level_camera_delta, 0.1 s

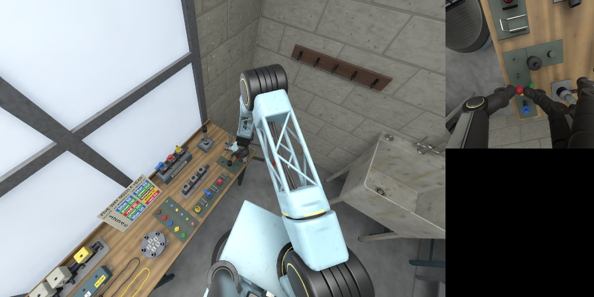R 113 1059 556, -2 100 2, -61 -3 79, 13, tips 0 -20 175, 30 114 166, 0 16 177, -30 114 166. Base. Head 27 59. Camera 1172, 0 86 51, 100 0 0

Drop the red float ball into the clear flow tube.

R495448502499505500487t500507497i500492505m500489496r500492505 B500500500 E499500
